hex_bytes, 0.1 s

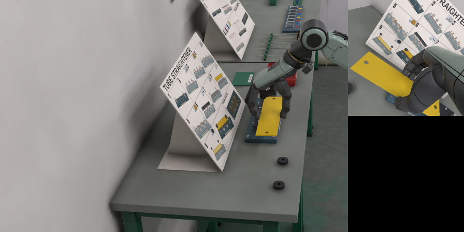R 193 797 1504, 0 100 -1, -97 0 25, 53, tips 19 20 149, 31 91 150, 8 92 150, -13 52 68. Base. Camera 1749, -5 46 89, 99 11 0

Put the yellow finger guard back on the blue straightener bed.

6F98407FB800800800ABA800800800800800800800800800800800800800800800
